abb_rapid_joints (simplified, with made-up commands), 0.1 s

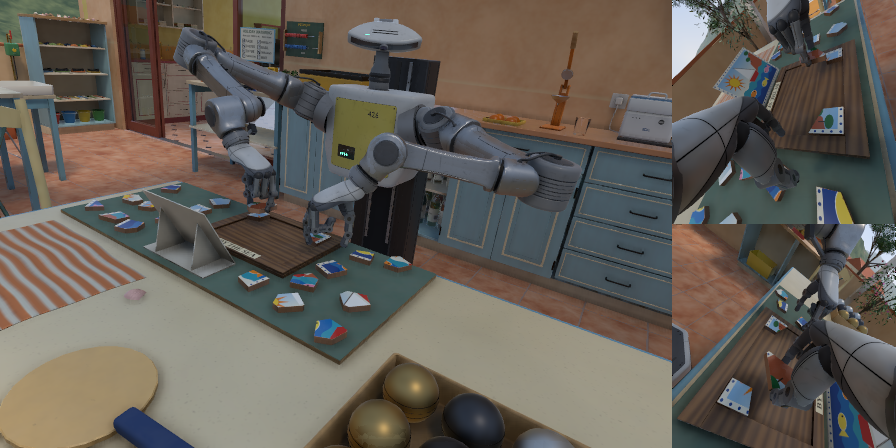R joints 103 56 -98 121 111 -31 -13, 535 -20 80, -1 1 -100, 4 100 1, 28, tips 13 19 134, 16 78 135, 7 48 68, -12 47 60. L joints 52 73 -47 132 78 -60 17, 550 200 61, -1 0 -100, -59 80 1, 39, tips 12 -13 134, 17 -89 136, 7 -47 80, -11 -43 71. Torso joints 528. Base. Camera 1250 690 444, -77 -52 -37, -58 81 8
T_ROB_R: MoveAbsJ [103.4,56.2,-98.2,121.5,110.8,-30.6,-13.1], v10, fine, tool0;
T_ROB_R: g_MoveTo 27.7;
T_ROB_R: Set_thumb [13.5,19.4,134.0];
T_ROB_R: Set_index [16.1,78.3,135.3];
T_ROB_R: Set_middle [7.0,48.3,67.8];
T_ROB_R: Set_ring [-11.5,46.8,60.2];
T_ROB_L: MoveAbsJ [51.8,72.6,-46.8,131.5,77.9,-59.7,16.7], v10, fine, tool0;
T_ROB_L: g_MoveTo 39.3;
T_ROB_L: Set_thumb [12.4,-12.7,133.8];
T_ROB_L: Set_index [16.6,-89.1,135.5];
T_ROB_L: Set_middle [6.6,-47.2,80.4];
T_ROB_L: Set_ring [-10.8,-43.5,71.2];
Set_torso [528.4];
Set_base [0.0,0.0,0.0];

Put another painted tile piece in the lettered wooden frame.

T_ROB_R: MoveAbsJ [109.1,52.9,-106.8,124.1,94.5,-21.9,9.7], v400, fine, tool0;
T_ROB_R: g_MoveTo 12.2;
T_ROB_R: Set_thumb [14.3,31.9,132.0];
T_ROB_R: Set_index [17.5,66.1,133.1];
T_ROB_R: Set_middle [7.0,48.0,68.0];
T_ROB_R: Set_ring [-11.1,46.3,60.6];
T_ROB_L: MoveAbsJ [50.8,73.2,-46.7,131.7,73.8,-59.8,22.0], v80, fine, tool0;
T_ROB_L: g_MoveTo 39.5;
T_ROB_L: Set_thumb [12.5,-12.6,133.8];
T_ROB_L: Set_index [16.6,-88.4,135.5];
T_ROB_L: Set_middle [6.6,-47.2,80.5];
T_ROB_L: Set_ring [-10.7,-43.6,70.8];
